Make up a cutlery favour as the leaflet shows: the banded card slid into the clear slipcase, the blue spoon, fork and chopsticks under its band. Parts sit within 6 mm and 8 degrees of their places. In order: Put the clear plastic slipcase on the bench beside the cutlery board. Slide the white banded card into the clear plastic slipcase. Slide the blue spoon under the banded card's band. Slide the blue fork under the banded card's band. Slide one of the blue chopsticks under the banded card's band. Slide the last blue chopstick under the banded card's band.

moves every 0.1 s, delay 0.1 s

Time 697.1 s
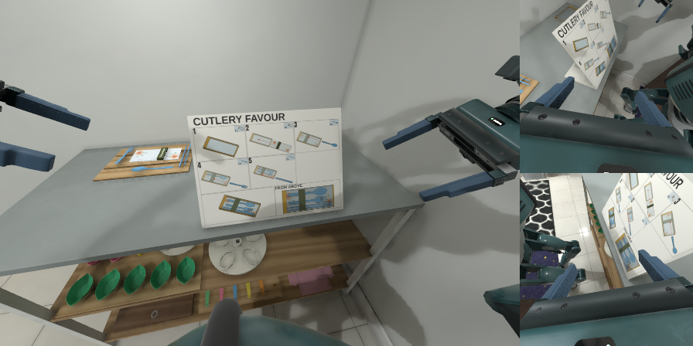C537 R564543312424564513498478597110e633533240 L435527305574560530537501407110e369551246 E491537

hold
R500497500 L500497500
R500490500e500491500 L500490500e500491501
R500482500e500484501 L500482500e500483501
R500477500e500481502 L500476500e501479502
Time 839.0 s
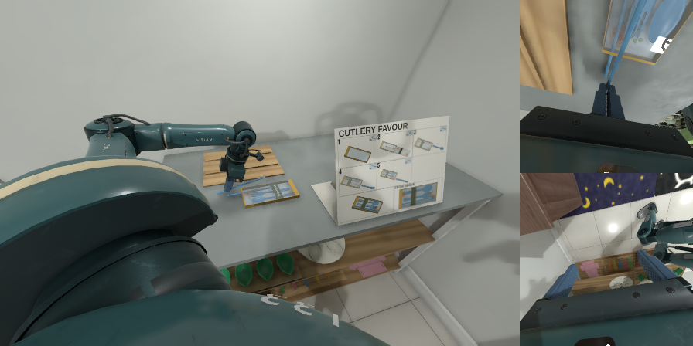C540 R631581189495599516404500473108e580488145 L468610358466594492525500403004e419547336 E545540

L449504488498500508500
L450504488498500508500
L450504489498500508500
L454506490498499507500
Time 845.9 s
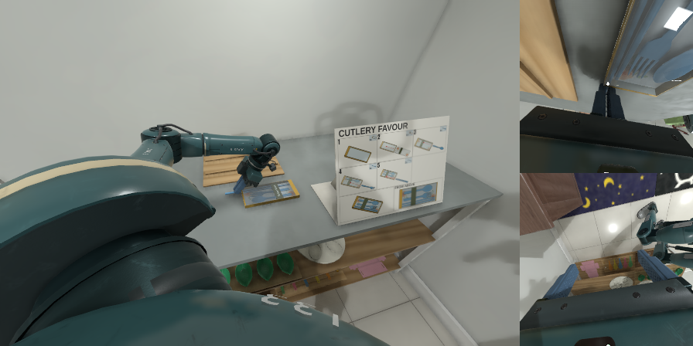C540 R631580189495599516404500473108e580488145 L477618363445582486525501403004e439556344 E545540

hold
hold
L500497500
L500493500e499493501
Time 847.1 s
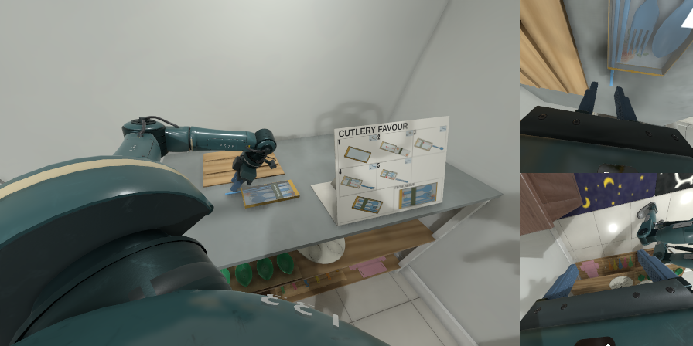C540 R631581189495599516404500473108e580488145 L475611364449586507502510401031e431550342 E545540

L496499501506517495500
L496500501506517494500
L496500501506517494500
L497499501505517494500
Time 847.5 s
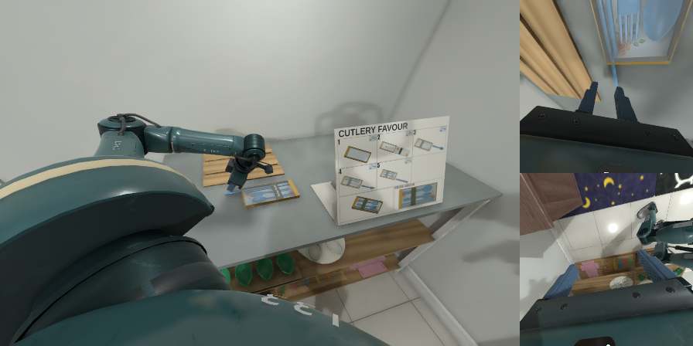C540 R631581189495599516404500473108e580488145 L473611365461588527478520405031e422546337 E545540

L498499500504518493500
L497500500504518492500
L497500500504517492500
L498499499504517492500
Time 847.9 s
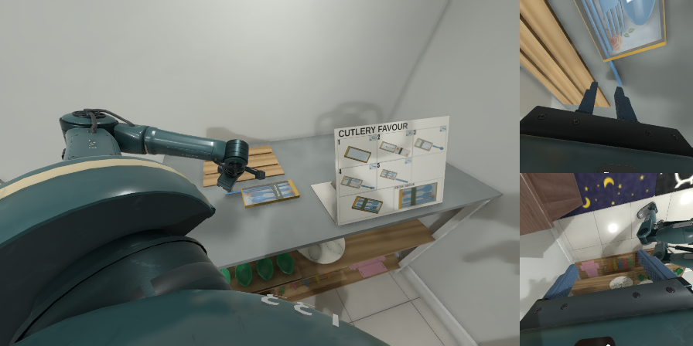C540 R631581189495599516404500473108e580488145 L472610365479589542457530415031e412541330 E545540

L498499499503517492500
L498500498502517492500
L498500498501517492500e480485474
L498500498501517491500
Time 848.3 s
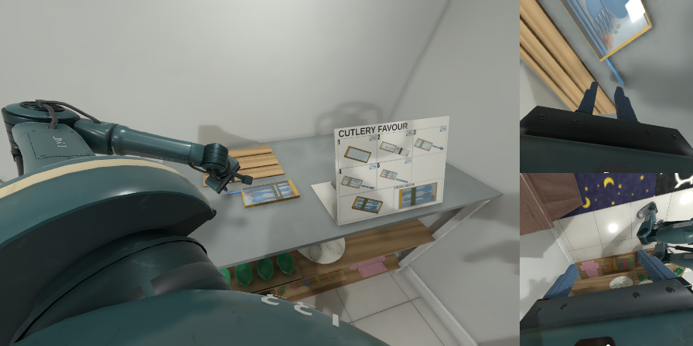C540 R631581189495599516404500473108e580488145 L471610364501588548441539430031e403533321 E545540

L498500498501518491500
L498501497500518491500
L498501496499517491500
L498501496499517492500
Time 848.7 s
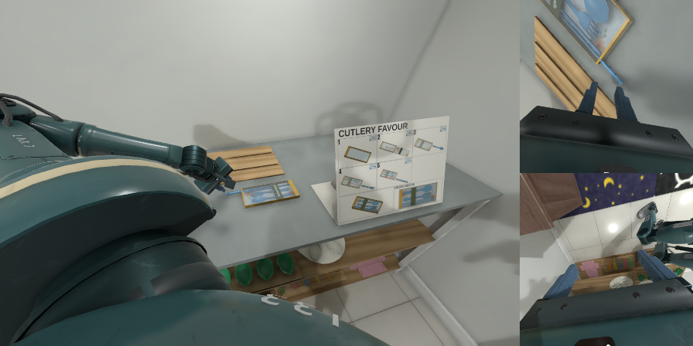C540 R631581189495599516404500473108e580488145 L470610363525586545430548447031e397527310 E545540

L498500496499516492500
L498500497499513494500
L499500497498511495500
L499500498498510495500e505490502
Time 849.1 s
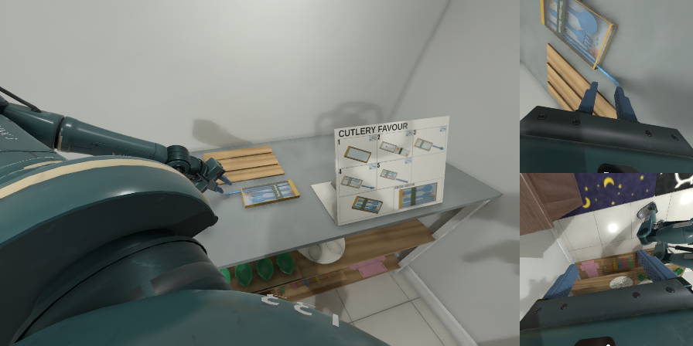C540 R631581189495599516404500473108e580488145 L469611361543583536426555462031e397519307 E545540

L498501499499509496500
L498501498499510496500
L498501496498511495500
L499504495498512494500
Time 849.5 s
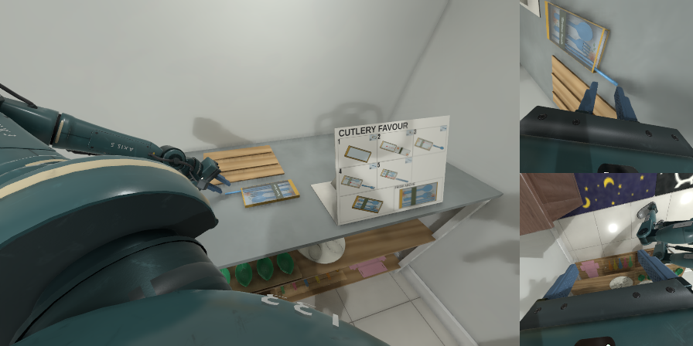C540 R631580189495599516404500473108e579487145 L468611361553580528425559471031e396519305 E545540

L499509496498511495500
L500510497498508497500
L500510498499504499500
L499507499
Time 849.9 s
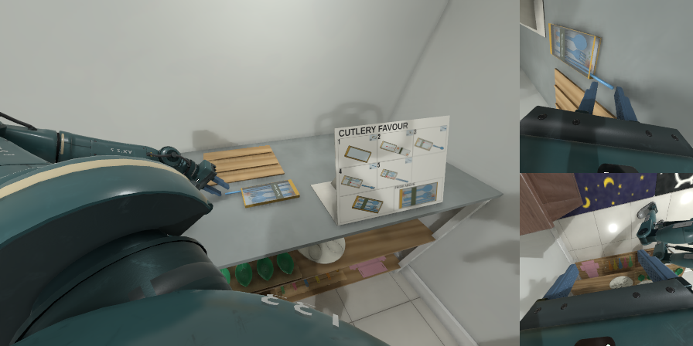C540 R631580189495599516404500473108e580487145 L468613359562577517426564480031e393529303 E545540

L500503500500501500500
hold
hold
hold
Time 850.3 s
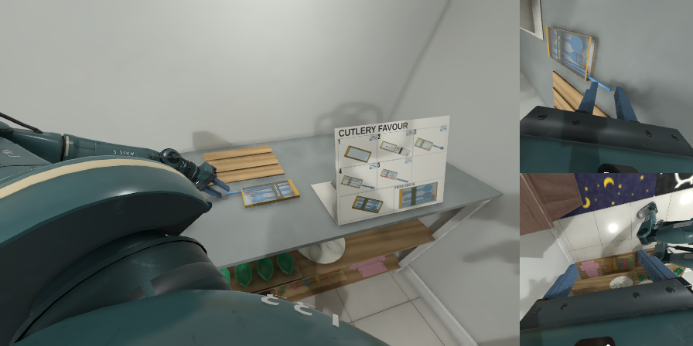C540 R631580189495599516404500473108e579487145 L468615359562577515425564482031e393530304 E545540

hold
L500501500
L500502500
L500503500
L500503500
hold
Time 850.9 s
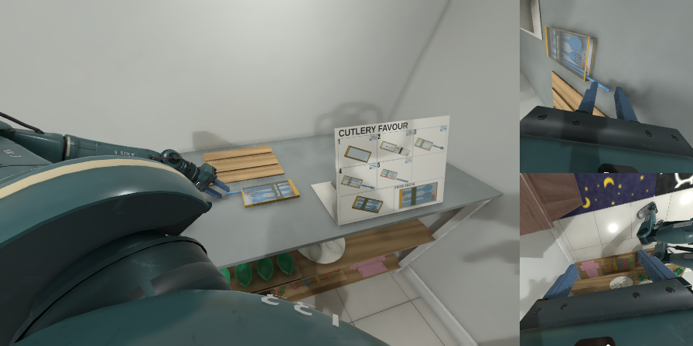C540 R631580189495599516404500473108e579487145 L468616359562577515425564481031e393531304 E545540

L500500500
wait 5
L501500500
L503500500500499500500
L507499500
L511499501500499499500
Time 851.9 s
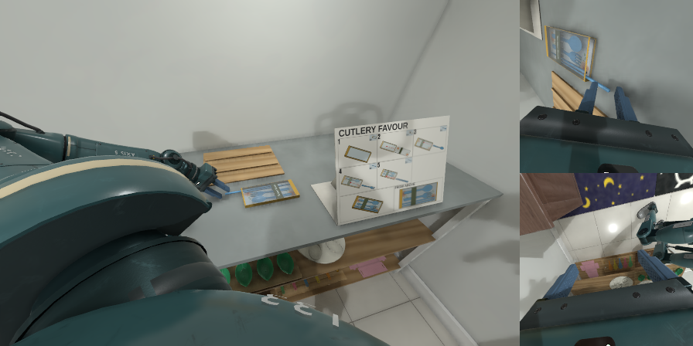C540 R631580189495599516404500473108e580487145 L468616359562577516425564481031e393530304 E545540

L513500502
L514500503500500500500
L516500504
L515500504
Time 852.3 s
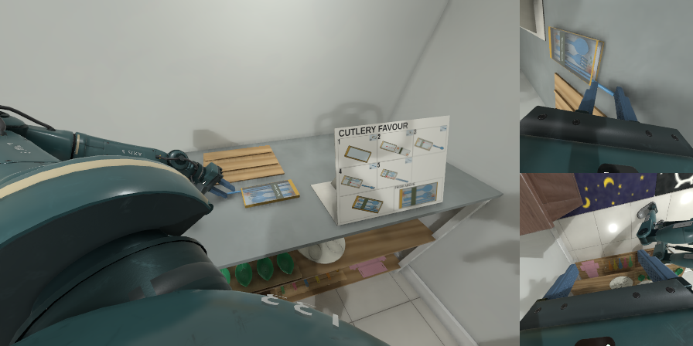C540 R631580189495599516404500473108e579487145 L474616360562576516426564481031e395530308 E545540

L515500504
L515500504
L514500504
L513500503
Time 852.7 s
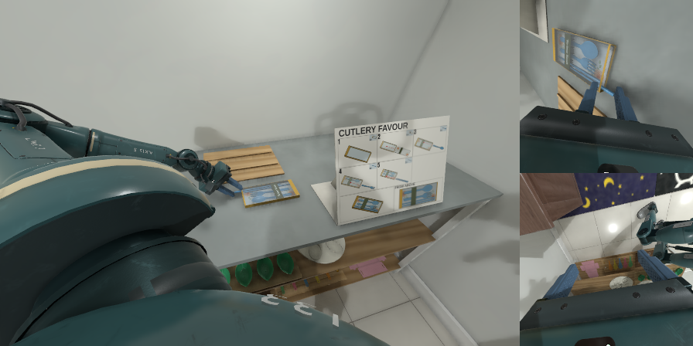C540 R631580189495599516404500473108e579487145 L480616361562577516426564481031e398531313 E545540

L511500503
L508500502
L506500502
L506500501
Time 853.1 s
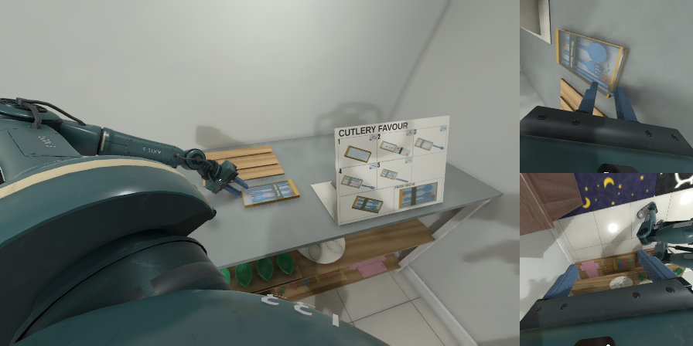C540 R631580189495599516404500473108e579487145 L485616362562577516426564481031e400532317 E545540

L505499501
L503499501
hold
hold
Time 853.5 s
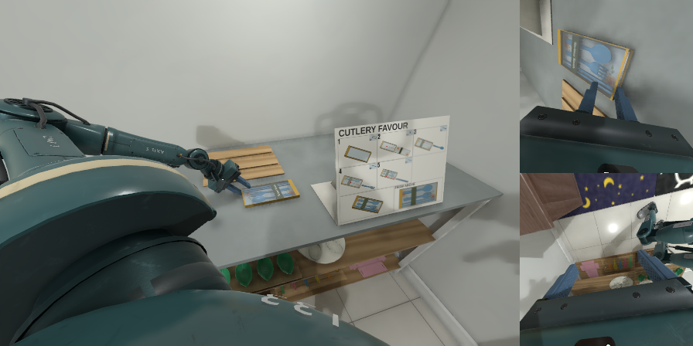C540 R631580189495599516404500473108e579487145 L487616363562577516426564481031e401532318 E545540

hold
hold
L498500499
L497500499
L496500499
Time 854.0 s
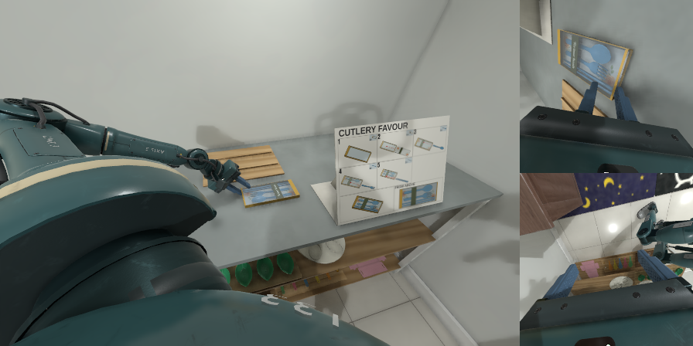C540 R631580189495599516404500473108e579487145 L486616363562577516426564481031e401532318 E545540

L494500499
L493499498
L493498498
L493499498
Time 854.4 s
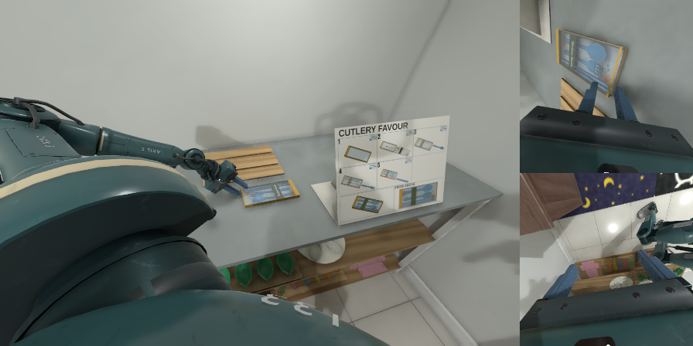C540 R631580189495599516404500473108e579487145 L484616362562577516426564481031e400531316 E545540

L495500499
hold
hold
hold
L500500500500500499500
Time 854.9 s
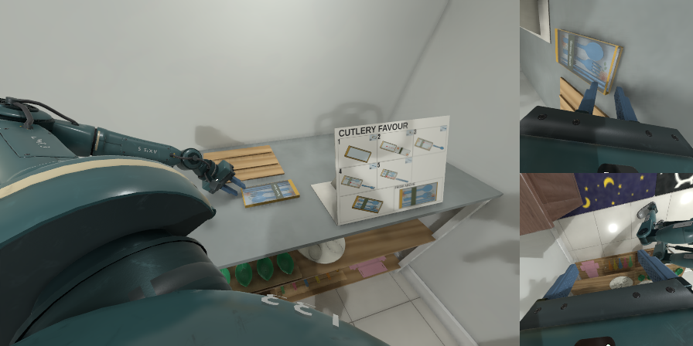C540 R631580189495599516404500473108e579487145 L482615362562577516426564481031e399531315 E545540

L501500501501501496500
L502499503502501495500
L502499503502500495500
L502500502501500496500
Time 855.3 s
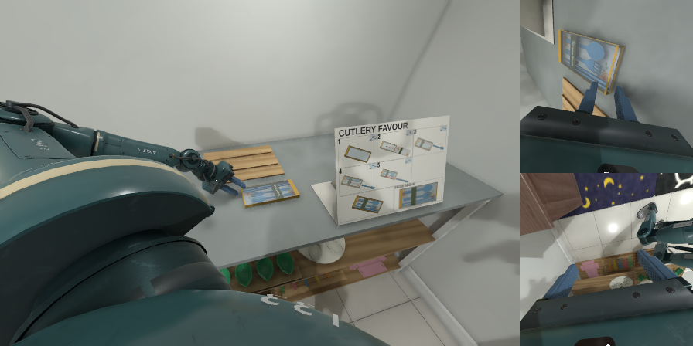C540 R631580189495599516404500473108e580487145 L483615362566573517429568482031e398532314 E545540

L501501501
L500502500
L500502499
L500502500
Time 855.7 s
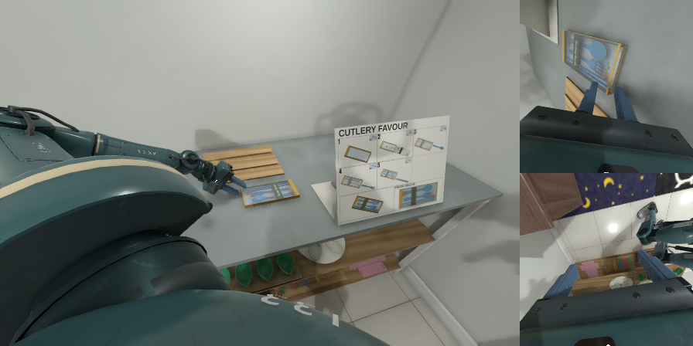C540 R631580189495599516404500473108e579487145 L483616363568571517431570483031e398534314 E545540

L500503500
L500500500
hold
hold
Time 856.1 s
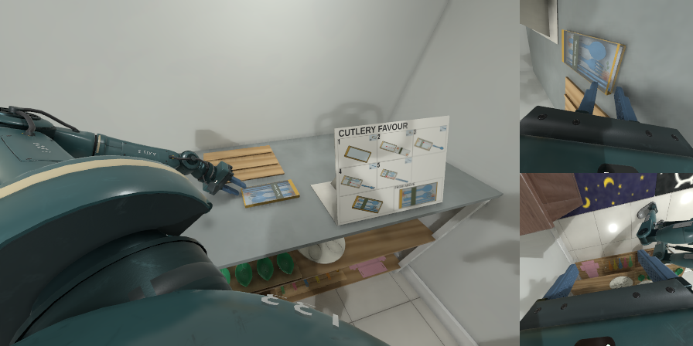C540 R631580189495599516404500473108e579488145 L483616363568571517431571483031e398534314 E545540

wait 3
L502500500
L504500501
L506500501500500499500
L507500502
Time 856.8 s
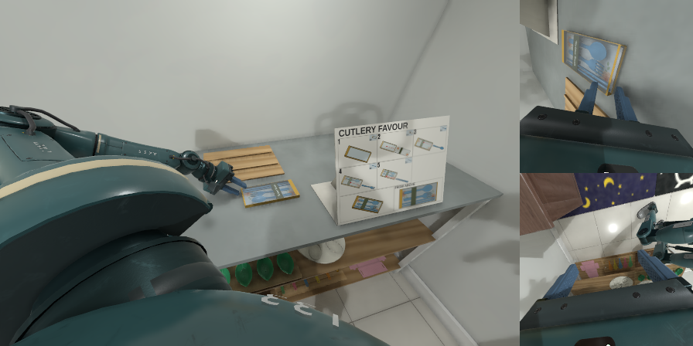C540 R631580189495599516404500473108e580487145 L484616363568571517431570483031e398534314 E545540

L506500501
L505500501
L504500500
L504500500
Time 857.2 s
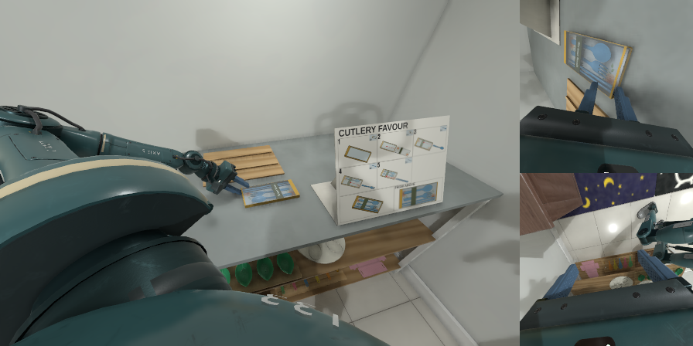C540 R631580189495599516404500473108e579487145 L486616363569570517432571483031e399534316 E545540

L503500500
L502500500
hold
hold
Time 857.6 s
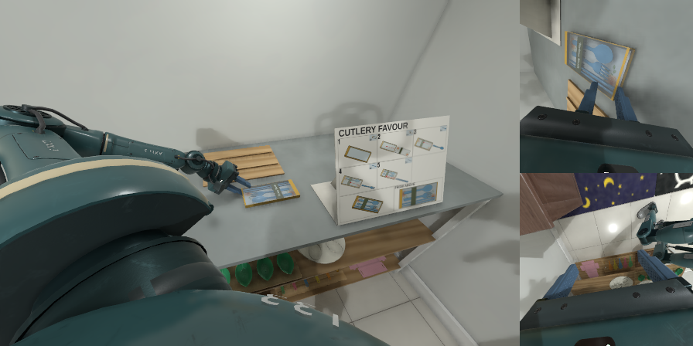C540 R631580189495599516404500473108e579487145 L487616363569570517432571483031e400534317 E545540

hold
L499500500
L498500499
L497500499
L495500499
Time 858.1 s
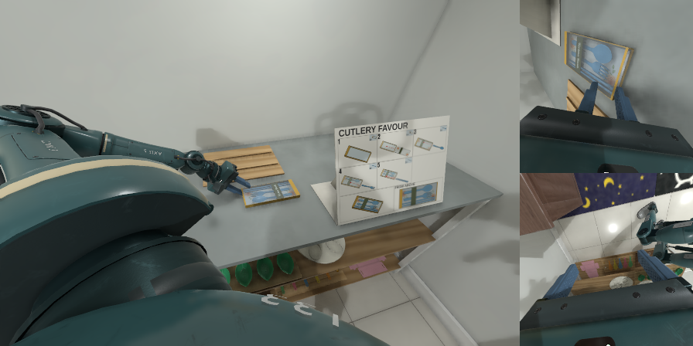C540 R631580189495599516404500473108e579487145 L487616363569570517432571483031e400534316 E545540

L494499499
L492499499
L492499498
L493499498
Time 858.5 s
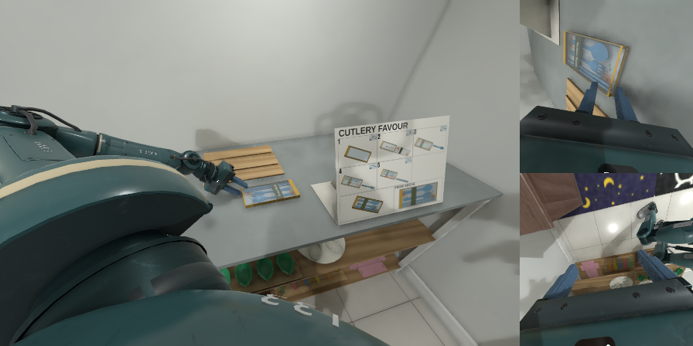C540 R631580189495599516404500473108e579487145 L484615363569571517432571483031e398534314 E545540

L495499499
hold
L499500500
hold
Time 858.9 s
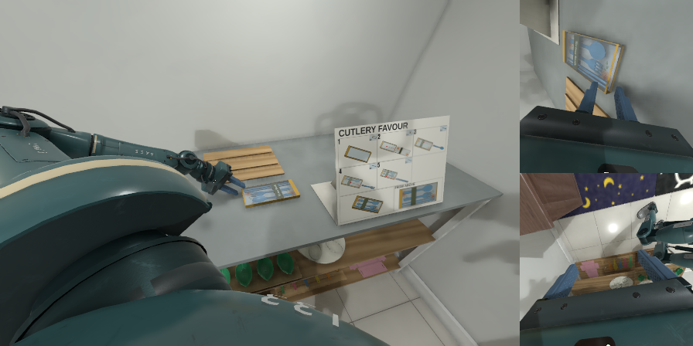C540 R631580189495599516404500473108e579487145 L482615362569570517432571483031e397534312 E545540

hold
L500495500
L501490500499500501540
L504484500497499504540
L508480501495498507540
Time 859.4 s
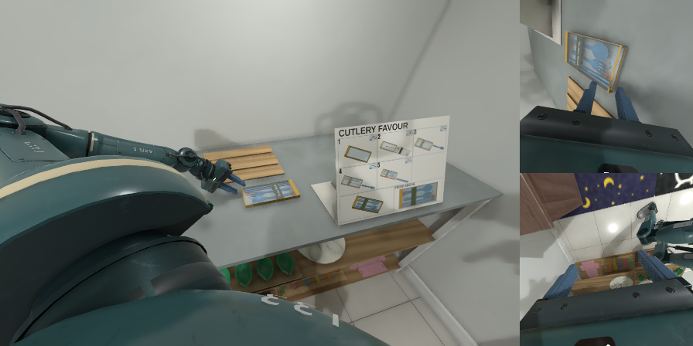C540 R631580189495599516404500473108e580487145 L483612362568572517431570482039e397533312 E545540

L512480501493497511540
L515483502491496514540
L515485502489495515540
L515486503489495515539
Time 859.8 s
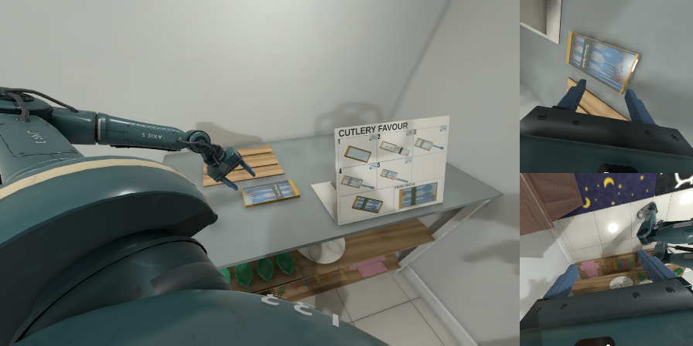C540 R631580189495599516404500473108e579487145 L488604363554584511421554471075e401528316 E545540

L515487503489495515500
L515488502489494515500
L515489501488494515500
L515491501488495515500
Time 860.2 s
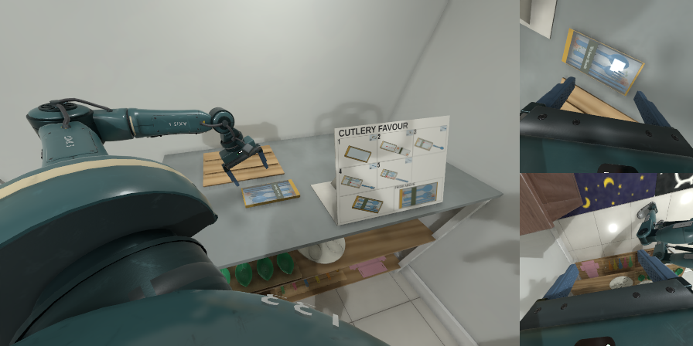C540 R631580189495599516404500473108e579487145 L494599364533594500415530458110e409536327 E545540

L515493501488496514500
L514494500489496512500
L510496500492497510500
L506498500495498507500e519505510
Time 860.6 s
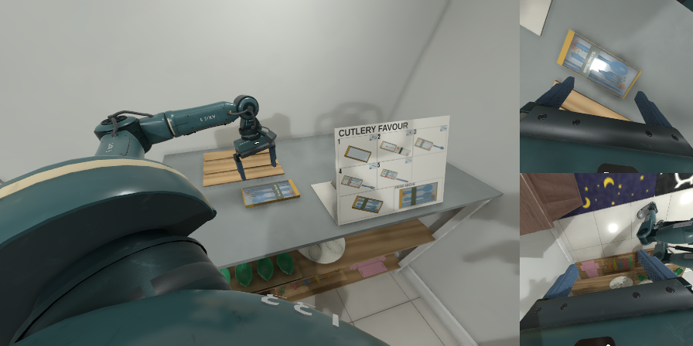C540 R631580189495599516404500473108e579487145 L500595364515598485414505449110e423547338 E545540

L503499499e509498505
Le502500501
hold
hold
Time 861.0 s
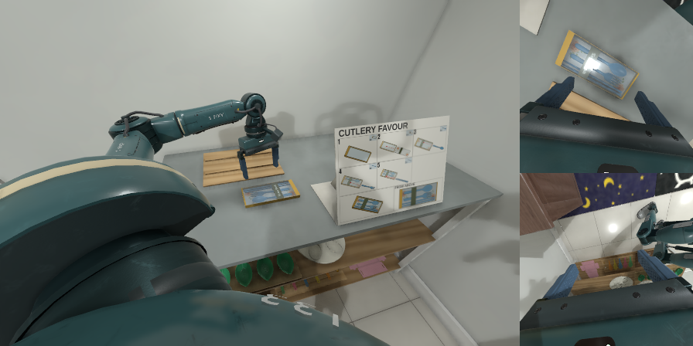C540 R631580189495599516404500473108e580488145 L502595364511598482415500448110e428548341 E545540

hold
hold
hold
hold
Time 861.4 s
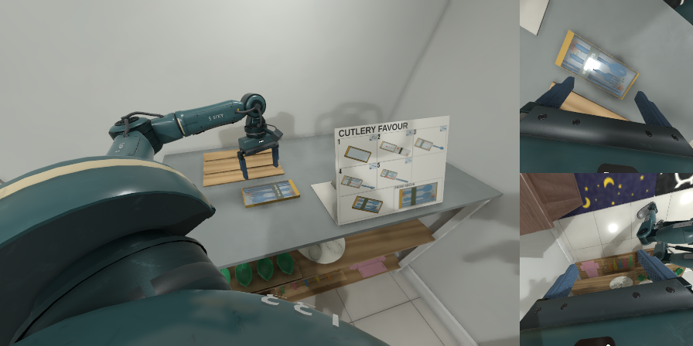C540 R631580189495599516404500473108e580488145 L502595364511598482415500448110e428549341 E545540

hold
hold
hold
hold
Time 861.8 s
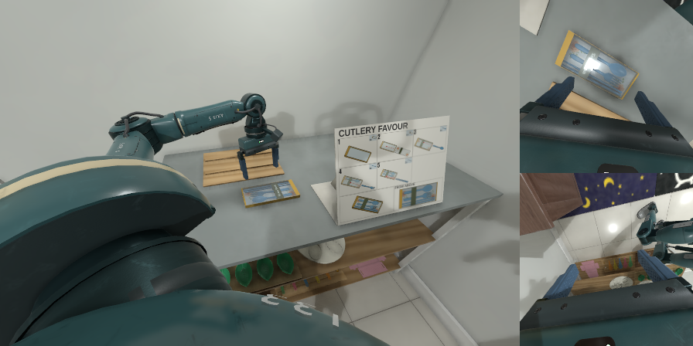C540 R631580189495599516404500473108e580488145 L502595364511598482415500448110e428549341 E545540

done
